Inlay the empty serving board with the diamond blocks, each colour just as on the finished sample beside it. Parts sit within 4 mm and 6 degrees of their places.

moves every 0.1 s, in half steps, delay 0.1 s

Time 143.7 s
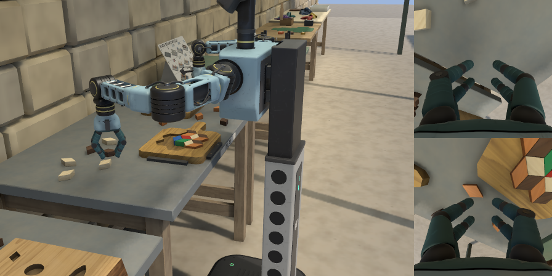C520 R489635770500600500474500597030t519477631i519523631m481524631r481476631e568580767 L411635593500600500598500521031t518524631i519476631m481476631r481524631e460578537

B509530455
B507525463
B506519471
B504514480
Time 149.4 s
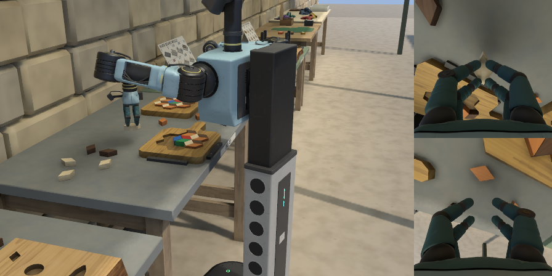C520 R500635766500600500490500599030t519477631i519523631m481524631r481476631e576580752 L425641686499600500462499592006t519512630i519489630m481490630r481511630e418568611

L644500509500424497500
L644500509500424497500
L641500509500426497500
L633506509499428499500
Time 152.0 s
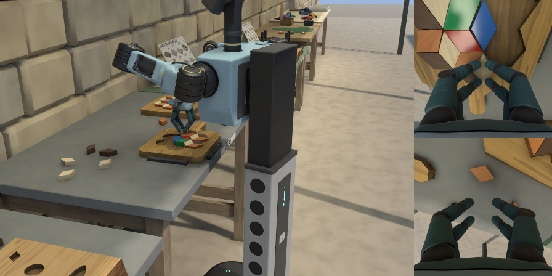C520 R500635766500600500490500599030t519477631i519523631m481524631r481476631e576580752 L471649689500600499405500532006t519512630i519489630m481490630r481511630e430566632

hold
hold
hold
Lm500515492r500483492
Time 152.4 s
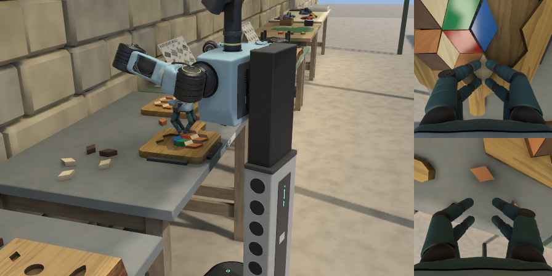C520 R500635766500600500490500599030t519477631i519523631m481524631r481476631e576580752 L472650689500600499405500532006t519512630i519489630m481490630r481512630e430566632

L506502497t499493496i500511494m500511494r500488494
Lt499501499i500500498m500500498r500499498
L506500497t499508501i500491501m500490501r500508501
L503488497t499509502i500488502m500487502r500510501
L500472497503502500500t500509501r500510501
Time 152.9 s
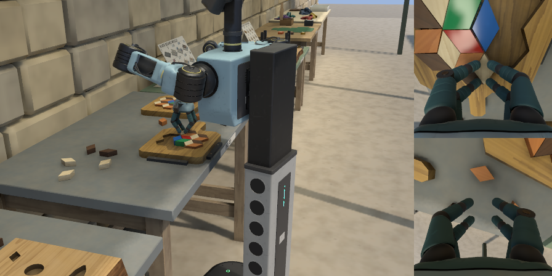C520 R500635766500600500490500599030t519477631i519523631m481524631r481476631e576580752 L472650689500600500405500532018t518518631i519484630m481484630r481517631e430566632

L490452493503506500500t500504501r500505501
L476442484500514500500t500501500r500502500
L441454467500526500500i500499500m500499500
L406476451500538500500
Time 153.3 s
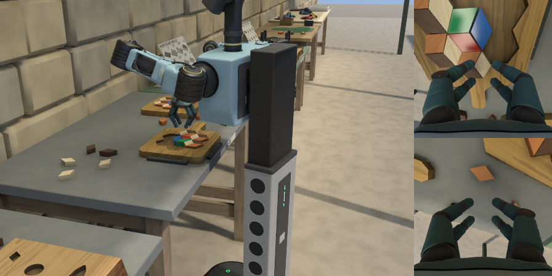C520 R500635766500600500490500599030t519477631i519523631m481524631r481476631e576580752 L468642687500600501408500539028t518522631i519478631m481478631r481522631e427562627

L383494438500546500500
L376500430499548501500
L374500429499550501500
L374500432499550501500
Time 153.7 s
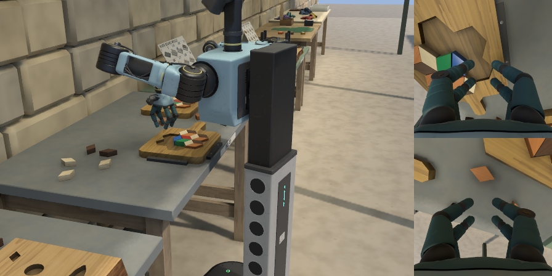C520 R500635766500600500490500599030t519477631i519523631m481524631r481476631e576580752 L447641677500600501423500563028t518522631i519478631m481478631r481522631e418563609

L374500432499550501500
L374502432499548501500
L374508432499548501500e492512416
L374520432500548503500e496518426
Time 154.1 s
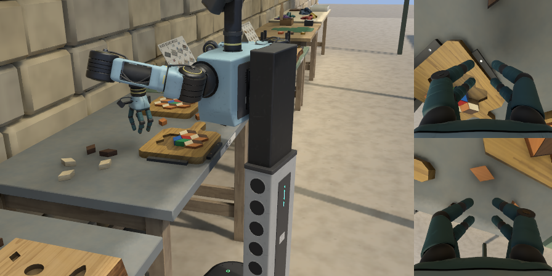C520 R500635766500600500490500599030t519477631i519523631m481524631r481476631e576580752 L425641665501600500445500583028t518522631i519478631m481478631r481522631e415566592

L376534433500550503500e499522441
L381546436500548503500
L406554448499542501500
L436554464499534501500
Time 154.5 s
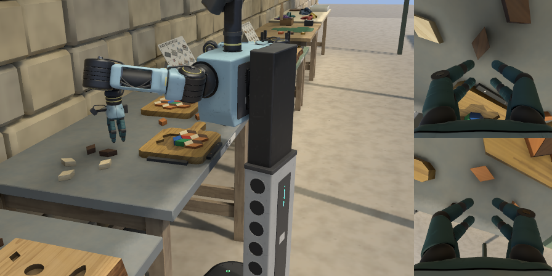C520 R500635766500600500490500599030t519477631i519523631m481524631r481476631e576580752 L405648655501600500471500596028t518522631i519478631m481478631r481522631e415570582

L465548481500522503500
L485536490
L497522494
hold
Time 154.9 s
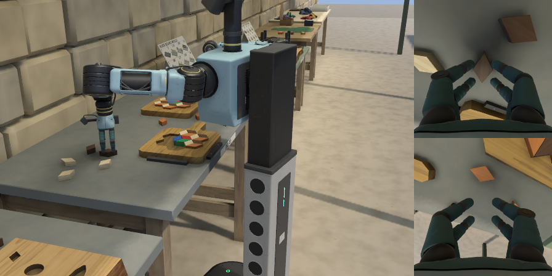C520 R500635766500600500490500599030t519477631i519523631m481524631r481476631e576580752 L400655652500600500480500598028t518522631i519478631m481478631r481522631e415573582

L501502499
hold
hold
L501502499500506500500t500495500i500505500m500505500r500495500
L500504500500512500500
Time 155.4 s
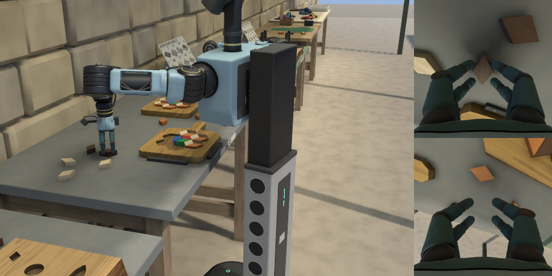C520 R500635766500600500490500599030t519477631i519523631m481524631r481476631e576580752 L400656652500600500481500598026t518521631i519479631m481479631r481521631e415574582

Lt500495500i500505500m500505500
L500500497500506500500t500494500i500505500m500505500r500495500
Li500502500m500505500r500495500
Lt500500499i500500499m500501500
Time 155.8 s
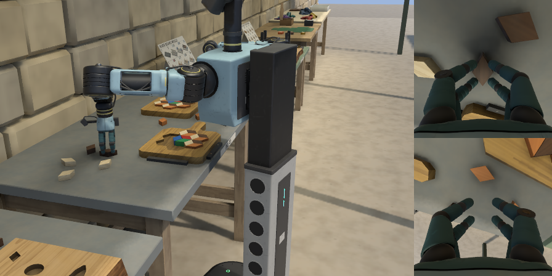C520 R500635766500600500490500599030t519477631i519523631m481524631r481476631e576580752 L400656652500600500486500599016t518515632i519483632m481484631r481516631e415574582

L501500499t500498499i500502499m500502499r500499500
Lt500493497i500510496m500509496r500493497
Lm500510496
L500498497i500509497m500509497r500493497
L500490497t500496499i500507498
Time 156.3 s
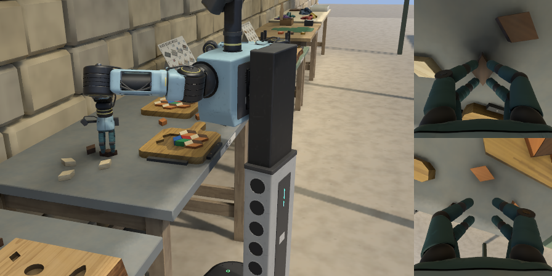C520 R500635766500600500490500599030t519477631i519523631m481524631r481476631e576580752 L400656652500600500486500599008t518511630i519487629m481488630r481512630e415574582

L501476499500502500500t500496499i500506498r500496498
L511454500500508500500i500507498m500507498r500494498
L528436501500516500500t500495498i500508497m500508497r500493497
L559432501500530500500t500494498i500510497m500509497r500492497
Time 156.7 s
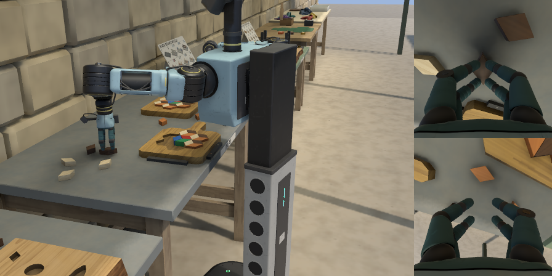C520 R500635766500600500490500599030t519477631i519523631m481524631r481476631e576580752 L401651653500600500488500599007t519511630i519488630m481489630r481511629e415571580

L589438504500544500500t500493497i500511496m500510496r500490496e506468492
L619458509500552500500t500492497i500512495m500511495r500489495e504470504
L640478511499556499500t500491496i500513494m500512494r500488494
L651492511499556499500i500514493m500514493r500486494
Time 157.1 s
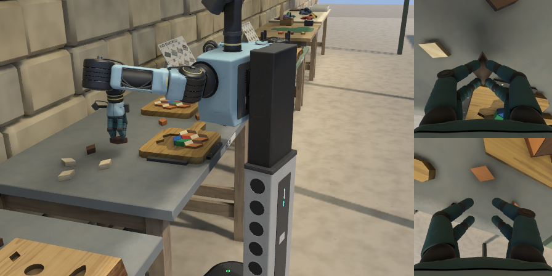C520 R500635766500600500490500599030t519477631i519523631m481524631r481476631e576580752 L416641654499600500514500599007t519511630i519488630m481489630r481511629e416566580

L654498511500556497500t499490496i500516493m500515493
L654500511500556497500r500485494
L653502509500556497500
L646506508500556497500
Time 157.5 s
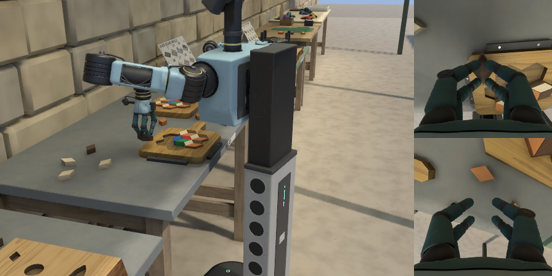C520 R500635766500600500490500599030t519477631i519523631m481524631r481476631e576580752 L443641656499600500546500589006t519511630i519488630m481490630r481511630e416565590

L634512508500552497500e508494592
L607516505500544497500
L579518505501534499500
L547512500501520499500
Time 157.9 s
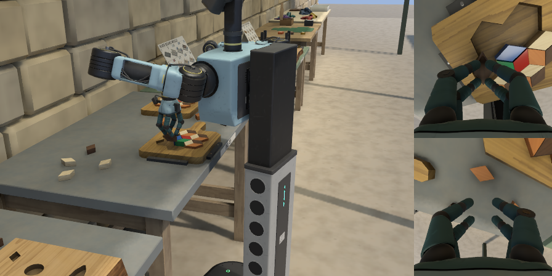C520 R500635766500600500490500599030t519477631i519523631m481524631r481476631e576580752 L464643658499600500570501572006t519511630i519488630m481490630r481511630e417564604

L521506499
hold
hold
hold
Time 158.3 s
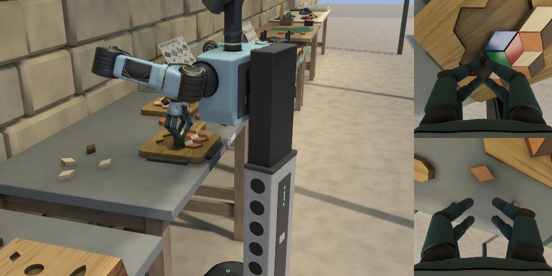C520 R500635766500600500490500599030t519477631i519523631m481524631r481476631e576580752 L468644658500600500574500567006t519511630i519488630m481490630r481511630e418564606

L503502497499504499500
L502506496499508499500
L502512496
L502520496
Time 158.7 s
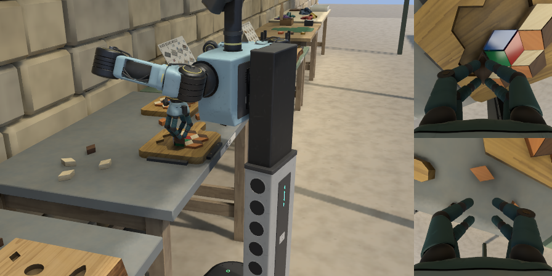C520 R500635766500600500490500599030t519477631i519523631m481524631r481476631e576580752 L468645658500600499576500565006t519511630i519488630m481490630r481511630e417565607

L502524496
L501524499
L506520500
L510514502
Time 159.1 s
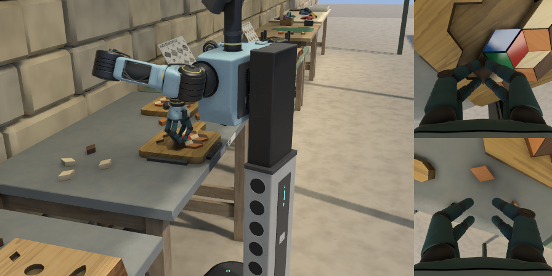C520 R500635766500600500490500599030t519477631i519523631m481524631r481476631e576580752 L469649658500600499576500564006t519511630i519488630m481490630r481511630e417567608

hold
hold
hold
R507504490500528500500 L504502499r500486493
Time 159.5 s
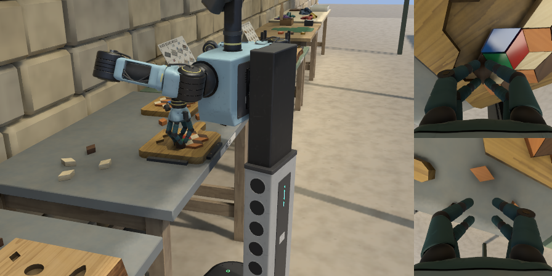C520 R500635766500600500490500599030t519477631i519523631m481524631r481476631e576580752 L469650658500600499576500564006t519510630i519488630m481489630r481511630e418568609

R513510482500556500500 Lt499496497i500510495m500509495r500492495
R520514472500578500500 Lt499506500i500498499m500497499r500504500
R526516464500582500500 L504498499t499513501i500490500m500489500r500512501
R529516461500584500500 L503486497t500514502i500488501m500487501r500514502
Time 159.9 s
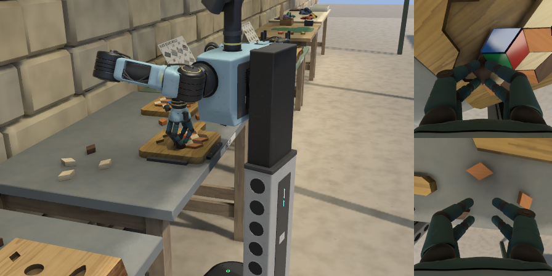C520 R503637762500600500528500596030t519477631i519523631m481524631r481476631e579579750 L470651658500600499576500564014t518515630i519485630m481486629r481513629e418568610

R529516458500584500500 L499472496t500509502r500511502
R529514458500584500500 L489452494t500503501i500495501m500495501r500505501
R529516458499584499500 L473436489
R528520460499582499500 L440430477
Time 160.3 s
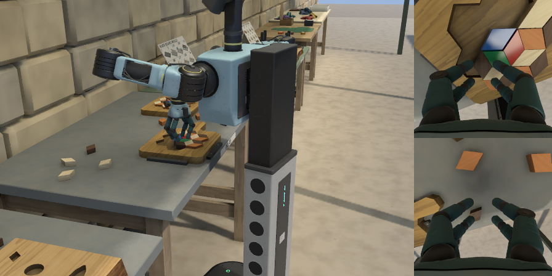C520 R508640755500600500572500570030t519477631i519523631m481524631r481476631e584577747 L468643658500600500576500564031t518524632i519476631m481476631r481523631e417565606

R524524464499576499500 L403436465
R519528471500564500500 L377456452
R515528478500550500500 L366478440
R509518486500530500500 L363494432e515516370
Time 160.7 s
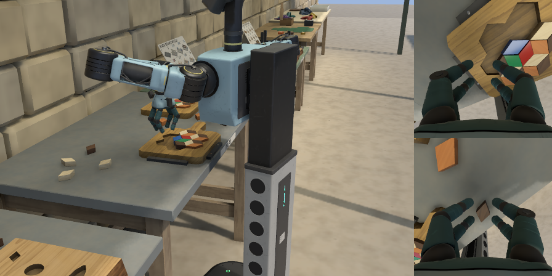C520 R512645750500600500594500535030t519477631i519523631m481524631r481476631e587575745 L449635651501600500576499564032t518524632i519476631m481476631r481523631e416564584

R504508493 L366500426
L370500419
L375500412500500503500
L379502402
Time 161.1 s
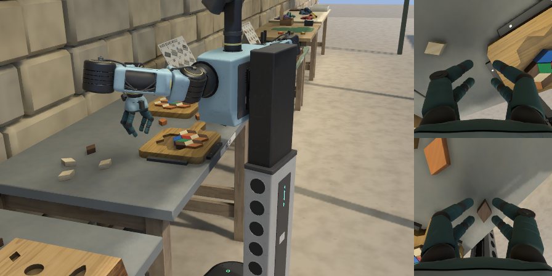C520 R512646750500600500595500530030t519477631i519523631m481524631r481476631e587575745 L426634638501600501577499564032t518524632i519476631m481476631r481523631e421568562

L385502397
L391502391
L400502386
L411502386
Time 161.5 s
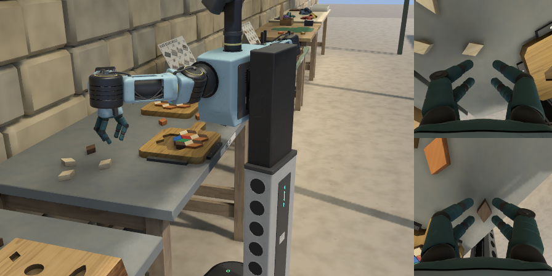C520 R512646749500600500595500530030t519477631i519523631m481524631r481476631e587575745 L407635620501600501577499564032t518524632i519476631m481476631r481523631e430574547

L425502392
L443500411
L461500433
L478500460
